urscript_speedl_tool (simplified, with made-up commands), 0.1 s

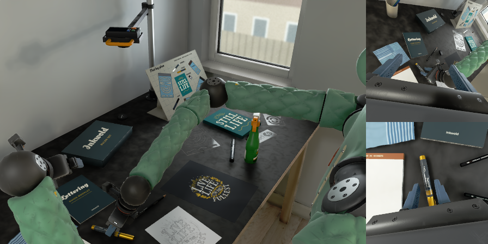R -222 846 771, -43 89 14, 29 0 96, 34. L -316 537 669, -4 62 79, 92 -28 27, 110. Base. Camera 882, 1 50 87, 100 -1 0

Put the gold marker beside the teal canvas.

right: speedl(in_tool([-0.006, 0.003, 0.030, 0.00, 0.00, 0.00]), a=5)
right: rq_move(175)
left: speedl(in_tool([0.000, 0.000, 0.000, 0.00, 0.00, 0.00]), a=5)
left: rq_move(0)
set_base([0.000, 0.000, 0.00])
